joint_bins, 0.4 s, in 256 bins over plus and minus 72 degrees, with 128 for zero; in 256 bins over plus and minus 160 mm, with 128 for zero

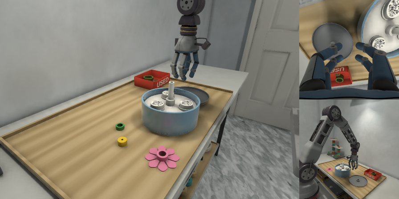R joints 0 22 115 0 43 -79, 777 -2 141, -1 0 -100, 19 98 0, 32, tips 18 -24 147, 18 24 146, -18 24 146, -18 -24 146. Torso joints 361. Base. Camera 509 640 362, 50 -75 -44, -83 -56 1

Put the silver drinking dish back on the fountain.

141 139 127 128 118 99 64 128 128 128 128 128 128 128 128 128 128 128 128 128 128 128 128
